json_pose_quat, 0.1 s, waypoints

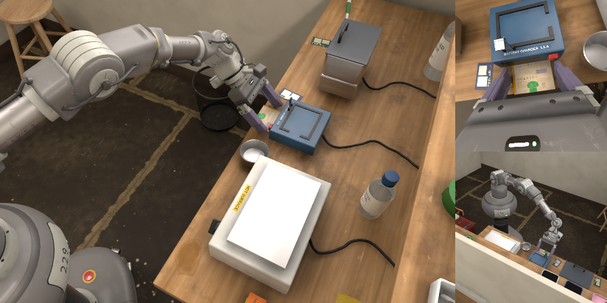R 730 190 18, 49 -49 -72, -71 -70 0, 90. Camera 450 -373 715, 16 56 -81, 96 -30 -1
{"arm": {"position": [0.730, 0.190, 0.018], "rotation": [0.145, 0.856, -0.356, 0.346], "gripper": 0.090}}

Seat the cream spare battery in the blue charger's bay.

{"arm": {"position": [0.729, 0.190, 0.018], "rotation": [0.145, 0.856, -0.356, 0.345], "gripper": 0.077}}
